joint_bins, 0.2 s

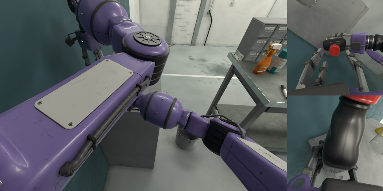R joints 62 17 -59 82 -158 41 -145, 623 238 976, 59 60 -54, 72 -70 0, 56. L joints 107 -10 96 79 95 101 94, 618 252 1148, 0 0 -100, -62 -78 0, 70. Torso joints 536. Camera 105 7 1483, 72 6 -69, 8 -100 0

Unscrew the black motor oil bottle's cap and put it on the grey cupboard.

128 128 128 128 128 128 128 92 125 127 129 128 130 125 128 140 128
